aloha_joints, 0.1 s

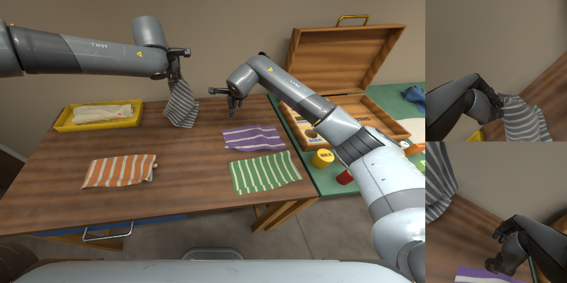R joints 57 38 -44 82 -144 79 -128, 665 -81 953, 0 0 -100, 99 -14 0, 44, tips 17 16 123, 26 77 124, 6 77 124, -15 77 121. L joints 104 62 -107 101 62 -48 78, 704 141 1079, 13 0 -99, -99 0 -13, 0, tips 16 -34 124, 24 -50 125, 6 -50 126, -13 -48 121. Torso joints 668. Base. Head 0 52. Camera 125 0 1415, 62 0 -79, 0 -100 0
[1.821, 1.080, -1.864, 1.762, 1.082, -0.833, 1.365, 0.00, 0.016, -0.034, 0.124, 0.024, -0.050, 0.125, 0.006, -0.050, 0.126, -0.013, -0.048, 0.121, 0.993, 0.666, -0.760, 1.436, -2.517, 1.373, -2.232, 0.46, 0.017, 0.016, 0.123, 0.026, 0.077, 0.124, 0.006, 0.077, 0.124, -0.015, 0.077, 0.121, 0.668, 0.000, 0.000, 0.000, 0.002, 0.907]

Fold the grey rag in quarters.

[1.845, 1.103, -1.866, 1.804, 1.062, -0.866, 1.410, 0.00, 0.020, -0.066, 0.110, 0.023, -0.031, 0.116, 0.006, -0.039, 0.120, -0.012, -0.048, 0.121, 0.993, 0.665, -0.761, 1.433, -2.519, 1.371, -2.232, 0.46, 0.017, 0.016, 0.123, 0.027, 0.077, 0.124, 0.006, 0.077, 0.124, -0.016, 0.078, 0.121, 0.668, 0.000, 0.000, 0.000, 0.004, 0.906]
